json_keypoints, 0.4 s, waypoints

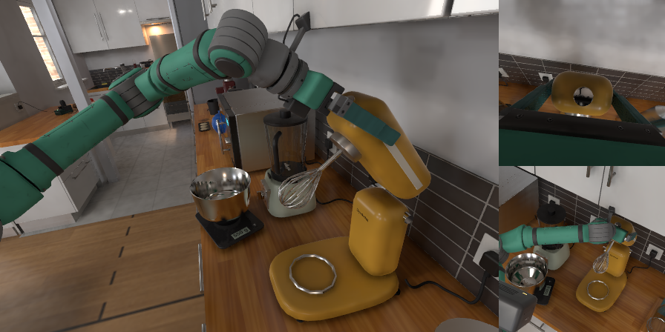R 811 -20 408, 82 -1 -58, -1 -100 0, 128. Camera 520 -423 581, 14 87 -47, 97 -21 -10
{"arm": {"points": [712.7, -18.8, 477.2, 811.1, 54.3, 407.6, 810.0, -93.7, 407.8]}}

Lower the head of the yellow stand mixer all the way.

{"arm": {"points": [712.7, -19.0, 477.3, 811.1, 34.1, 408.0, 810.3, -73.9, 408.1]}}
